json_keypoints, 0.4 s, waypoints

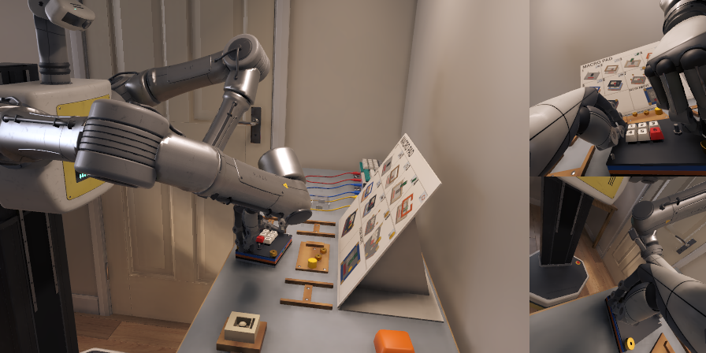R 528 -68 43, -1 0 -100, -60 80 0, 0, tips 19 52 130, 28 56 135, 6 47 131, -11 46 61. L 578 48 37, 57 -29 -77, -82 -21 -53, 0, tips 19 -51 130, 25 -62 135, 7 -61 135, -11 -45 64. Base. Camera 707 -917 481, -16 94 -30, 98 18 2
{"right": {"points": [528.5, -68.6, 163.3, 533.7, -76.4, 43.3, 521.6, -60.5, 43.4], "thumb": [19.2, 52.4, 129.7], "index": [27.7, 55.5, 135.1], "middle": [6.0, 47.4, 131.2], "ring": [-10.7, 45.9, 61.5]}, "left": {"points": [509.0, 82.5, 129.2, 569.3, 45.5, 31.8, 585.7, 49.7, 42.4], "thumb": [19.0, -50.9, 130.0], "index": [25.3, -61.7, 135.1], "middle": [7.0, -61.4, 134.6], "ring": [-10.7, -44.7, 64.4]}, "base": [0.0, 0.0, 0.000]}

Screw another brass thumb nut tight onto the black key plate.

{"right": {"points": [526.6, -68.0, 177.0, 532.0, -75.6, 57.0, 519.5, -60.0, 57.1], "thumb": [17.2, 41.0, 131.0], "index": [27.9, 57.2, 136.0], "middle": [5.6, 53.3, 134.4], "ring": [-10.7, 46.9, 58.5]}, "left": {"points": [509.2, 82.4, 131.4, 568.1, 45.1, 33.2, 584.7, 49.4, 43.5], "thumb": [17.0, -45.0, 132.0], "index": [24.7, -59.3, 134.3], "middle": [6.2, -58.7, 133.7], "ring": [-10.7, -45.7, 63.4]}}
